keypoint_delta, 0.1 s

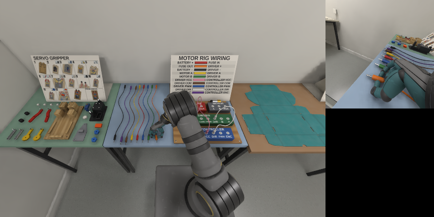R -38 706 333, 0 86 -51, -100 0 0, 5, tips 16 26 88, 16 51 89, 5 36 57. Base. Head 0 52. Camera 702, 0 79 62, 100 0 0

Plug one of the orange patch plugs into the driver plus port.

R500503499506499500497499500t499500501i500500501m500500500 B500500500
